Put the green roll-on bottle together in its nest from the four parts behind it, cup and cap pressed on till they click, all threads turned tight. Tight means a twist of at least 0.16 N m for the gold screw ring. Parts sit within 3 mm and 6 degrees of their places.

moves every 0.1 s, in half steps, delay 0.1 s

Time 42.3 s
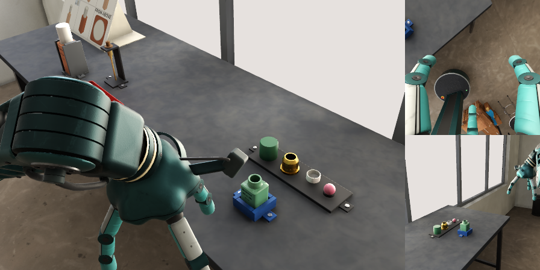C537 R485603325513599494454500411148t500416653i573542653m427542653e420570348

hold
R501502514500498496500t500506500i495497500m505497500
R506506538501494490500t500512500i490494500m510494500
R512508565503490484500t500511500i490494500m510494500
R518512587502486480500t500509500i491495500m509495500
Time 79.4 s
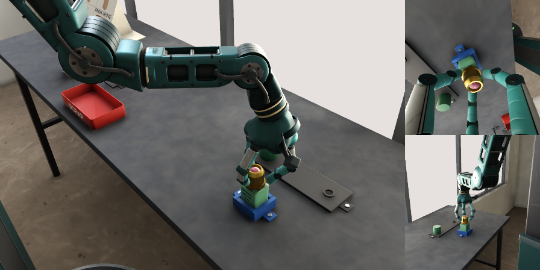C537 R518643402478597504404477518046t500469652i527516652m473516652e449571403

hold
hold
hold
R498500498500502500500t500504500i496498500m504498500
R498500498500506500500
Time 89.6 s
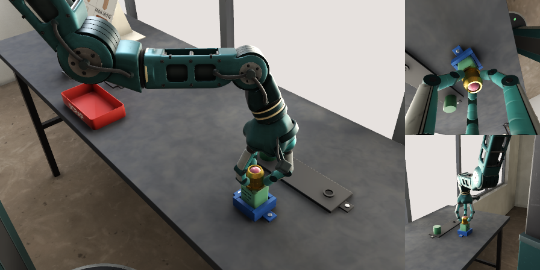C537 R518644402480597510412477542036t500472653i522512653m477514653e449571403

R498502498500568500500t500512496i486492493m516491493
R498502498500586500500i488493494
R498500498500596500500t500512495i487492493m516491492
R498500498500598502500
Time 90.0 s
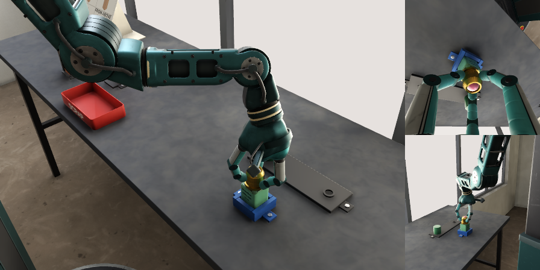C537 R517644402489597520452477585033t500474652i520511652m478513653e450570404

R498500498500598502500t500513495i485492492m518490491
R498500500500598500500t500514494i483490491m520488490
R496500500500600500500t500516494i481489490m522487489
R496500500500600502500t500516493i482490490
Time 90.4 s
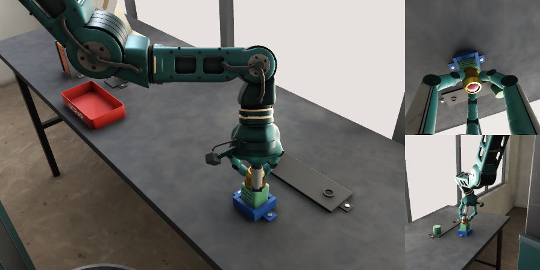C537 R517644402506597522522477595032t500475652i519511652m478513653e453569404

R498500500500598502500i482490490
R498500502500598502500
R498500502500598500500
R498500502500598500500
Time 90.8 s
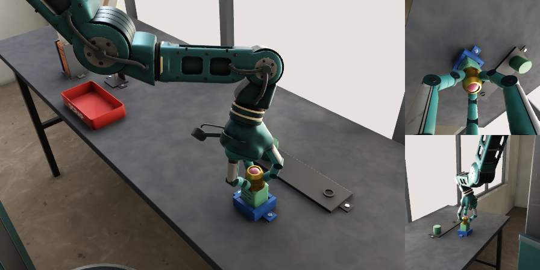C537 R517644402519597512581478555032t500475652i519511652m478513653e456567403

R498500502500598500500
R500500502500600500500
R500500502502600500500
R500500502502598500500
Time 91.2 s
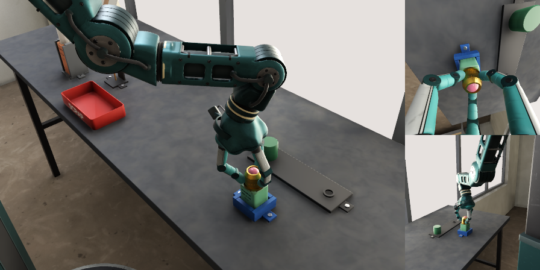C537 R517644402522597496596477485032t500475652i519511652m478513653e457567402

R502500502500598500500
R502500502500598500500
R502500502500598500500
R502500502500600498500
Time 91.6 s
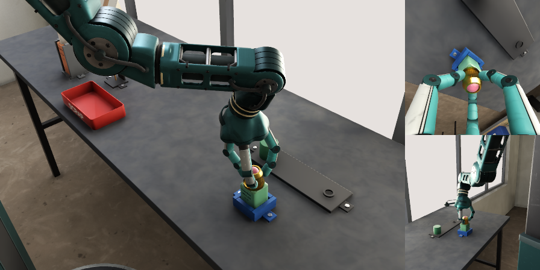C537 R517644403513597482561478424032t500475652i519511652m478513653e456567401

R502500500500600498500
R502500500500598500500
R502502500500598500500
R502500498500598498500
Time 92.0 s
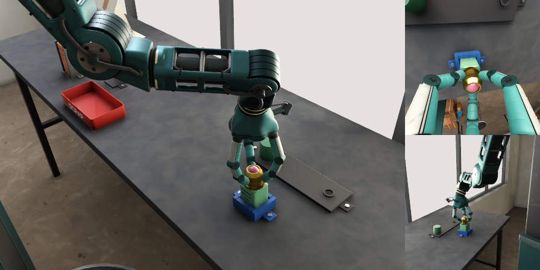C537 R517644403497597478493478403032t500475652i519511652m478513653e453569401

R502500498498598498500i482491491m522487488
R502500498498590498500
R502500498500582498500
R502500498500570500500
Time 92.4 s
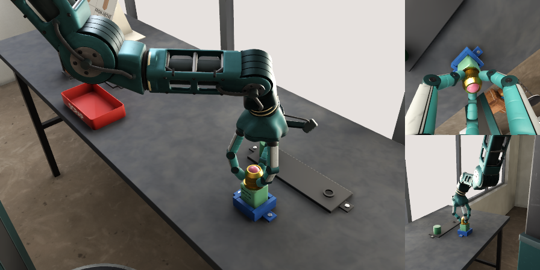C537 R518644403485597484434478429032t500475652i520511652m478513653e450570401

R502500498498558500500
R500500498498544500500
R500500500500532500500i480490490m522488488
R500500500500520500500i481490491
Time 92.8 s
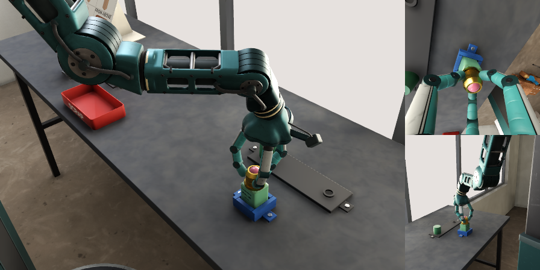C537 R518644402480597490414478453032t500476651i520512652m478512653e450571402

Ri481490491m522488488
R500500500498504500500i481491491m523488488
Ri481491491m523488488
Ri481491491m523488488
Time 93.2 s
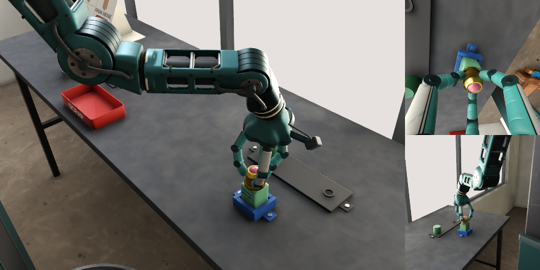C537 R518644402480597490413477456032t500476651i521512652m478513653e450571402

Rt500507497i490495496m512494495
Rt500501500i499500500m501500500
Rt500499500i501500500m499500500
R498500500t500498500i501501500m499501500
Rt500498500i501501500m499501500
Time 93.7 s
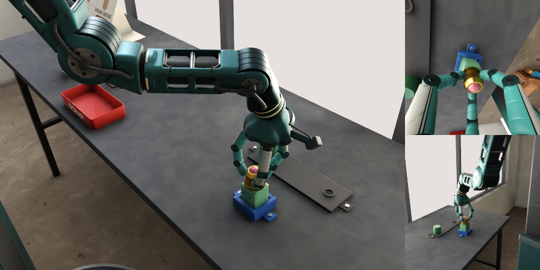C537 R518644402480597490413477456036t500474652i522513653m477514653e450571402

Rt500497500i502501500m498501500
Rt500490500i508505499m492504499
Rt500485500i513507499m488507499
Rt500489501i511506500
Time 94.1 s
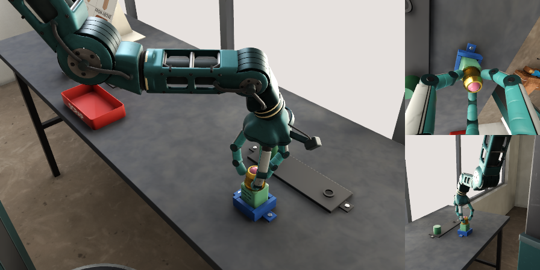C537 R518644402479597490413477457047t500467652i527516652m472516653e449571402

hold
hold
hold
R500488502
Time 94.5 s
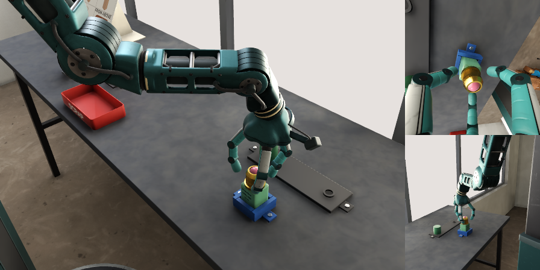C537 R518644402479597490413477457066t500459653i536521652m464521652e449571402

R503468506
R509456527502500496500
R518454561503498492500
R524470586507498487500
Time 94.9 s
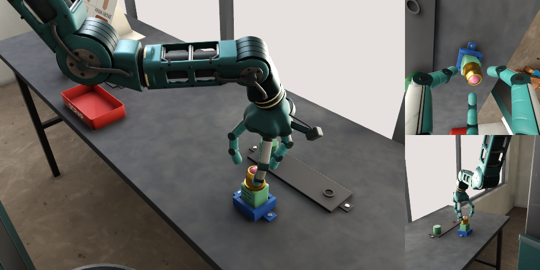C537 R519637407482598491412480457066t500459653i536521652m464521652e448571404

R529498598508496483500
R529524600508496483500
R529540596508496483500
R526546584509498485500
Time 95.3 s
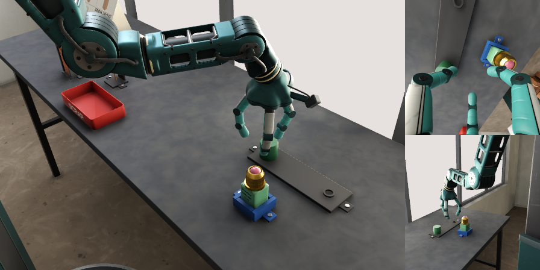C537 R525638428493600496412492453066t500459653i536521652m464521652e450570411

R520546566507498489500
R514540543
R508532523
R503522510
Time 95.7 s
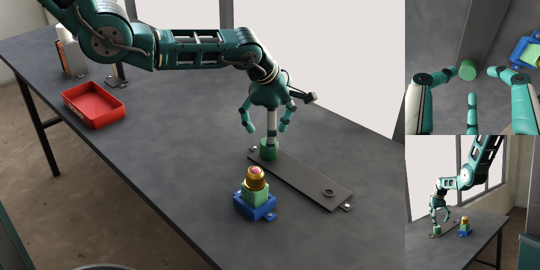C537 R529648441499600499412499452066t500459653i536521652m464521652e455567415

R500510504
hold
hold
hold
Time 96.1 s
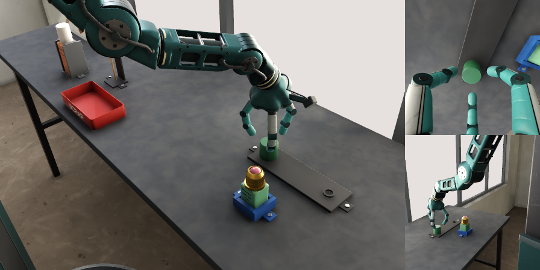C537 R529650442499600500412499452066t500459653i536521652m464521652e456566416

hold
R502510500500500498500t500506500i496497500m504497500
R504520500
R504522500t500506500
R502520500t500506500i496497500m504497500
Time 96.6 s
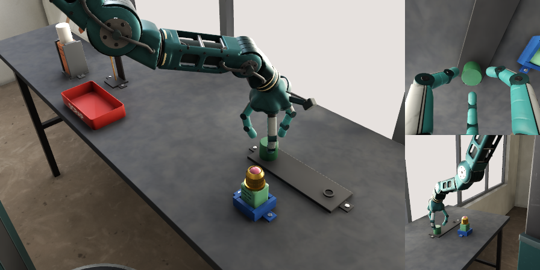C537 R530652442500600500412500452057t500464653i532519652m467519652e459564417

R500516500t500506500i496498500m504497500
R498512498t500506500i496498500m504497500
Rt500506500i496498500m504497500
R500502500t500506500i496498500m504498500
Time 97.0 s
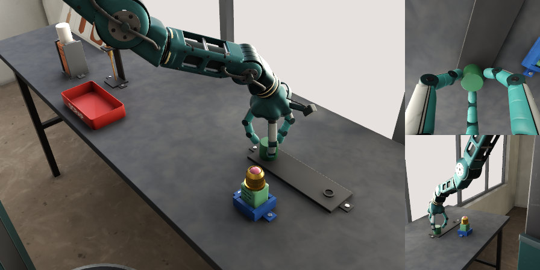C537 R530655442500600500412500452046t500471653i528516652m472516652e461563417

Rt500506500i496498500m504498500
Rt500501500i499500500m501500500
Rt500504498i495497498m505497498
R500502500500502500500t500507496i491495496m510495496
hold
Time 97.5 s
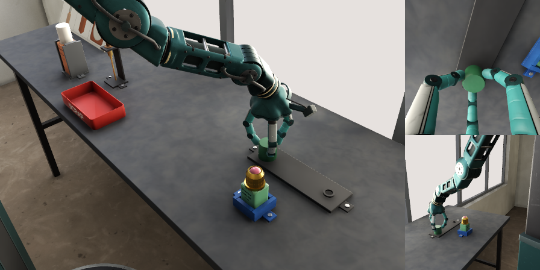C537 R530656442500600500412500452040t500475653i526515652m474515652e461563417

hold
R500488500t500508497i489494496m511494496
R499476494t500515494i481489492m519489492
R494460482t500521490i474485486m526485486
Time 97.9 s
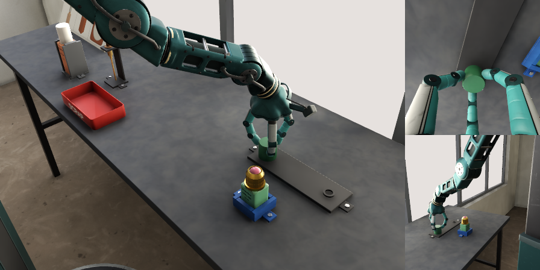C537 R530654442500600500412500453039t500475652i525515652m474515652e458565416

R489444467i474485486m527485486
R481436448
R476434434
R475436424t500520491
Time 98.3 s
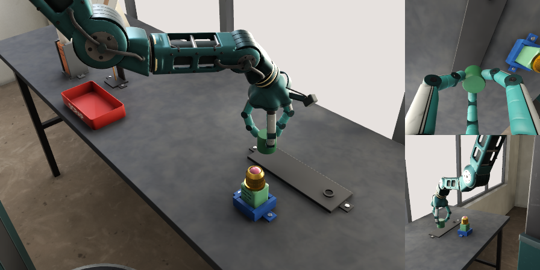C537 R527642433501600500412501453038t500476651i525514652m475515652e447572410

R474442418
R472448414
R472456414
R477466424
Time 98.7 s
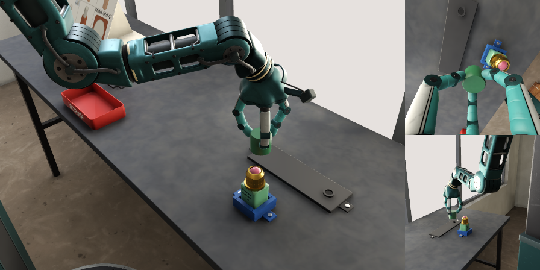C537 R521629415501600500412501453037t500476652i525514652m475515652e439575403

R480478438
R486492457
R492502475
R497504488
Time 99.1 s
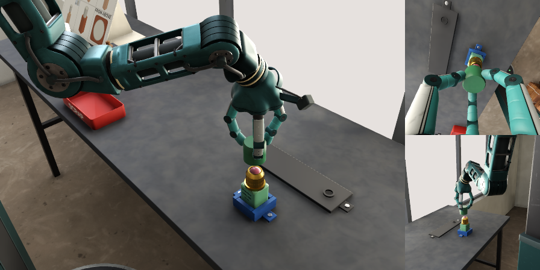C537 R517626403501600500412501453037t500476652i525514652m475515652e436576400

hold
hold
hold
hold
R504508502
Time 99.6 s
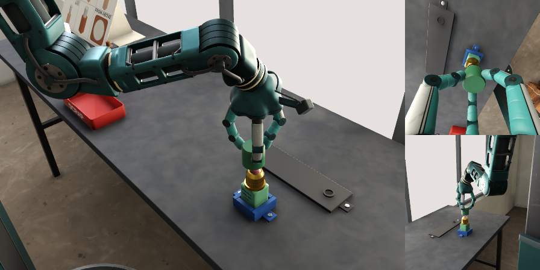C537 R517626402500600500412500453037t500476652i525514652m475515652e436576400

R506518501500500502500
R506526501
R504530502
R502532502
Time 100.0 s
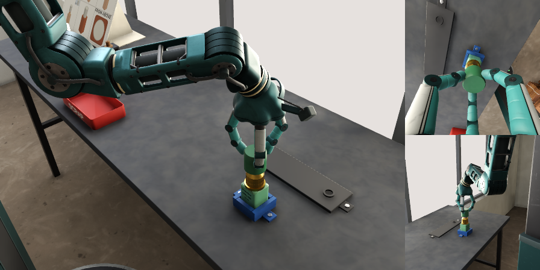C537 R518631403499600500412499453037t500476652i525514652m475515652e438575400

R500530500
R500526500
R500522500
R500518500
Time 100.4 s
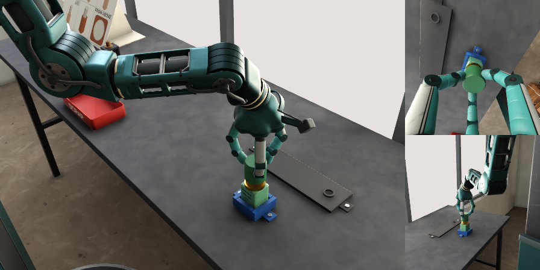C537 R519637403499600500412499453037t500477652i525514652m475515652e438575400

R500516500
R500516500i473486486m527486486
R500514500
R500518500t500519491i473486486m527486485
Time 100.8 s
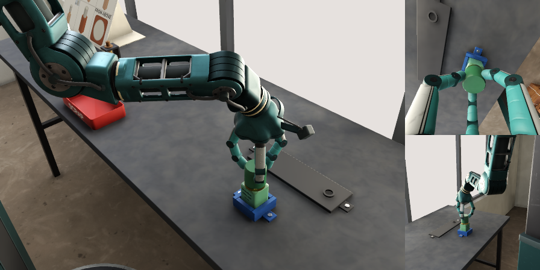C537 R519640403500600500412500453037t500477651i525514651m475515652e438575400

R500522500i473486486m527486486
R500522500i474486486m527486486
hold
R500514500
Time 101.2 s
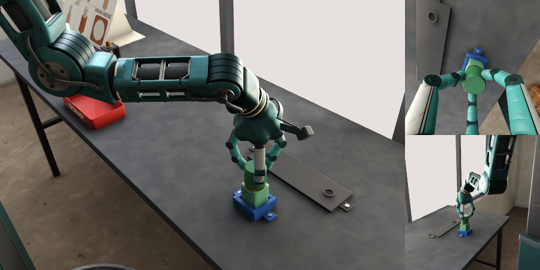C537 R519640403500600500412500453037t500477651i525514651m475515651e438575400

R500504500
R500496500
R500490500
R500488500t500520491i475485487m526485487
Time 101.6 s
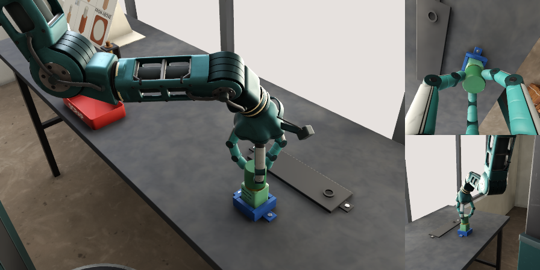C537 R519639403499600500412499453037t500477651i525514651m475515651e438575400

R500488500
hold
hold
hold
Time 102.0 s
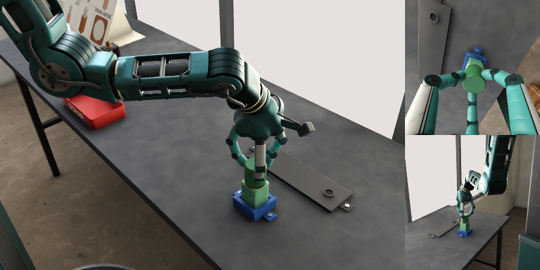C537 R519638403500600500412500453037t500477652i525514651m475515651e438575400

R500506500t500516493i480488491m520488491
R500512500t500505498i493496498m507496498
Rt500499500i501500500m499500500
R500500500t500499500
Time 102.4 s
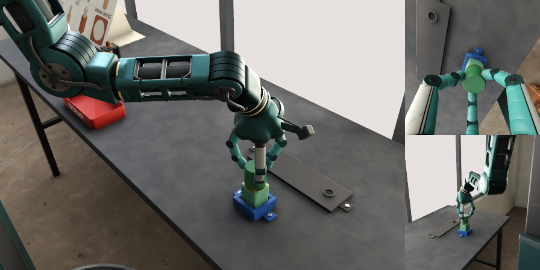C537 R519640403499600500412499453040t500475652i526515652m474515652e438575400

Rt500498500i501501500m499501500
Rt500498500i501501500m499501500
Rt500493500i505503500m496503500
Rt500493500i504502500
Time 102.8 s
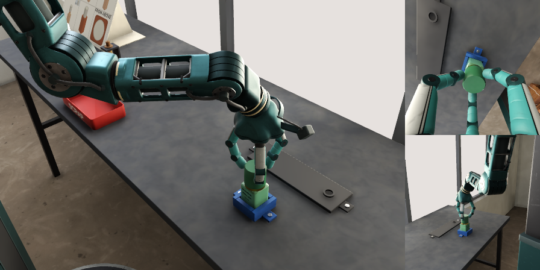C537 R519640403499600500412499453046t500472652i528516652m471517652e438575400

Rt500489500i508505500m492505500
Rt500486500i512507500m488507500
Rt500486500i511506500m489506500
Ri507504500m494504500
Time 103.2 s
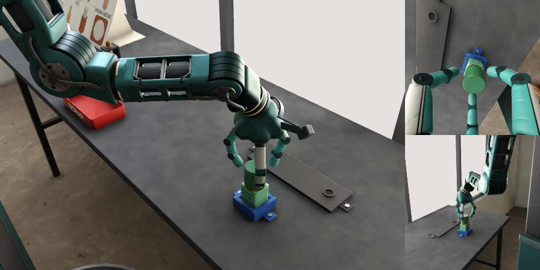C537 R519640403499600500412500453073t500456652i539523652m460523652e438575400

hold
hold
hold
R500492500
R502472500
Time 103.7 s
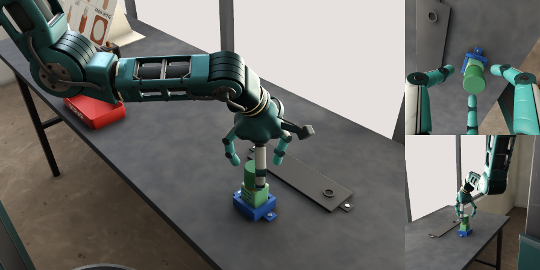C537 R519640403499600500412499453079t500452652i542524652m458524652e438575400

R504454500500500496500
R506442499498500482500
R506442499499500472500
R508450499501500466500
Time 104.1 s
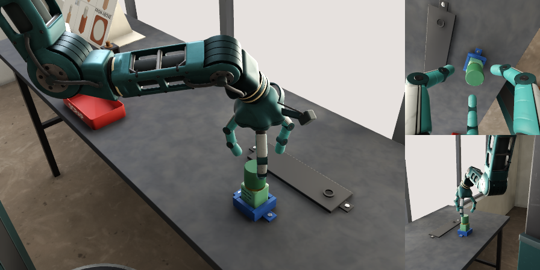C537 R520629403509600499412507453079t500452652i542524652m458524652e432577401

R508458499501500464500
R510462499499498464500
R512462499499498464500
R512460499501500464500
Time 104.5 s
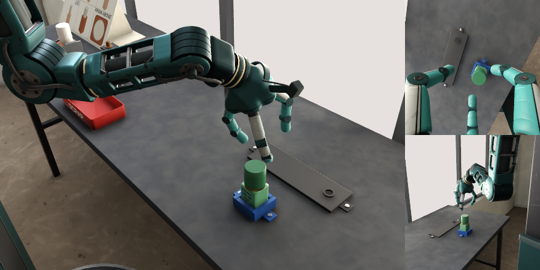C537 R523619402535594500418530452080t500452652i542524652m458524652e422579402

R508462499501500468500
R506466499500500476500
R504474500500500482500
R502484500501500488500
